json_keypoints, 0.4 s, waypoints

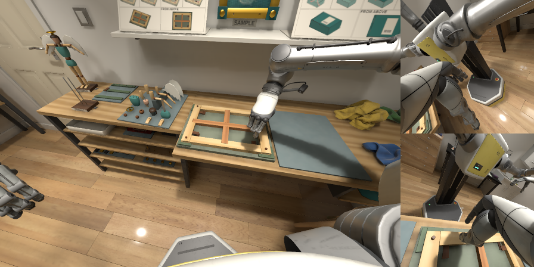R 459 -299 128, -7 1 -100, -68 73 6, 15, tips 15 29 134, 16 72 136, 7 47 80, -11 43 71. L 305 359 219, 0 0 -100, 71 71 1, 104, tips 9 10 133, 25 -112 135, 6 -113 135, -11 -113 131. Base. Head -9 46. Camera 132 -16 504, 69 -11 -72, -16 -99 0
{"right": {"points": [467.2, -301.0, 248.0, 470.3, -312.0, 127.3, 446.9, -286.6, 129.3], "thumb": [14.9, 28.6, 134.4], "index": [16.1, 71.9, 135.8], "middle": [7.1, 46.8, 80.0], "ring": [-10.6, 43.3, 71.2]}, "left": {"points": [304.5, 358.5, 339.4, 348.8, 402.7, 219.7, 261.1, 315.5, 219.1], "thumb": [8.8, 10.0, 133.1], "index": [24.9, -112.4, 134.9], "middle": [6.5, -112.6, 135.3], "ring": [-11.3, -113.2, 131.3]}, "base": [0.0, 0.0, 0.000], "head": [-0.163, 0.800]}

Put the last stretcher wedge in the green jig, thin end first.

{"right": {"points": [468.1, -299.4, 248.0, 471.1, -310.7, 127.3, 447.6, -285.3, 129.3], "thumb": [15.1, 28.6, 134.4], "index": [16.0, 72.0, 135.7], "middle": [7.1, 47.0, 79.6], "ring": [-10.6, 43.3, 71.3]}, "left": {"points": [305.5, 360.1, 338.6, 349.6, 404.0, 218.8, 261.9, 316.8, 218.4]}, "base": [18.1, 39.2, 0.000], "head": [-0.165, 0.800]}
